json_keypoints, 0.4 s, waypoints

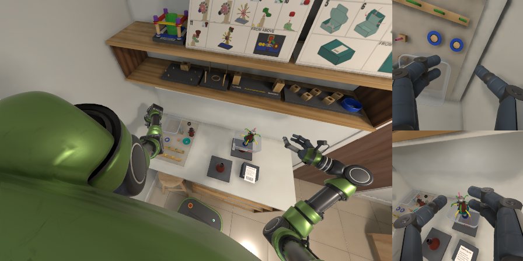R 597 -222 517, 72 61 -34, 61 -79 -11, 32, tips 0 -25 145, 12 24 147, -12 24 147. L 470 629 187, 1 0 -100, -39 92 0, 53, tips 0 36 145, 12 -34 146, -12 -34 146. Base. Camera 90 33 1078, 49 26 -83, 48 -88 0
{"right": {"points": [510.4, -294.8, 557.4, 581.0, -201.5, 519.8, 612.8, -242.7, 513.8], "thumb": [0.0, -25.3, 145.4], "index": [11.5, 24.1, 146.6], "middle": [-11.5, 24.1, 146.6]}, "left": {"points": [469.4, 628.9, 307.3, 455.9, 662.8, 187.3, 484.7, 595.7, 187.3], "thumb": [0.0, 35.9, 145.2], "index": [11.5, -34.3, 146.5], "middle": [-11.5, -34.2, 146.5]}, "base": [0.0, 0.0, 0.000]}

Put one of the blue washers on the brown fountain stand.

{"right": {"points": [517.5, -293.1, 555.5, 587.8, -200.1, 516.8, 619.7, -241.7, 511.0], "thumb": [0.0, -24.2, 145.1], "index": [11.5, 24.4, 146.6], "middle": [-11.5, 24.4, 146.6]}, "left": {"points": [475.1, 630.1, 304.4, 460.8, 663.5, 184.3, 490.1, 596.0, 184.6], "thumb": [0.0, 36.1, 145.2], "index": [11.5, -34.9, 146.5], "middle": [-11.5, -34.9, 146.5]}, "base": [0.9, 0.2, 0.000]}
